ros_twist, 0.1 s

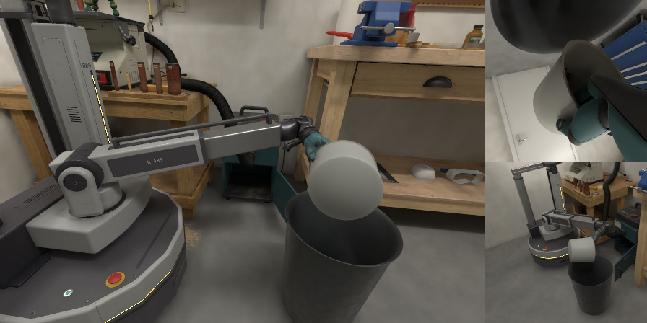R 720 20 586, -34 -91 25, 74 -42 -52, 0, tips 15 41 121, 21 56 121, 4 52 123, -13 54 119, -27 54 107. Camera 570 -532 842, -8 89 -45, 99 11 4

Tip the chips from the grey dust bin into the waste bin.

twist: {linear: {x: 0.050, y: 0.076, z: 0.004}, angular: {x: -0.90, y: 0.44, z: 0.34}}
gripper: {position: 0.000}
thumb: {thumb_x: 0.000, thumb_y: 0.000, thumb_z: 0.000}
index: {index_x: 0.000, index_y: 0.000, index_z: 0.000}
middle: {middle_x: 0.000, middle_y: 0.000, middle_z: 0.000}
ring: {ring_x: 0.000, ring_y: 0.000, ring_z: 0.000}
little: {little_x: 0.000, little_y: 0.000, little_z: 0.000}
